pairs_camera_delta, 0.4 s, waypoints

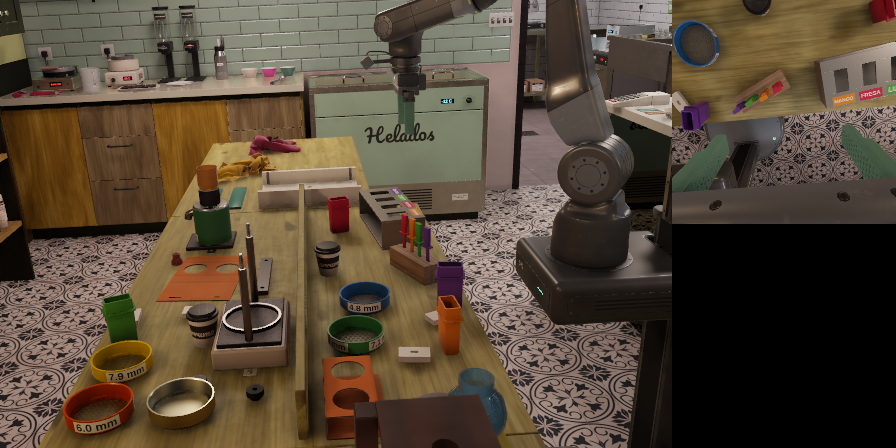R 162 -233 1530, 5 94 34, -3 -34 94, 110. Base. Camera 657, -4 -94 -34

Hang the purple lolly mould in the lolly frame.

position x=+1 y=+0 z=-1 rotation rx=+0.1 ry=+0.0 rz=+0.1 | base forward=+10 left=-9 turn_left=+1.2
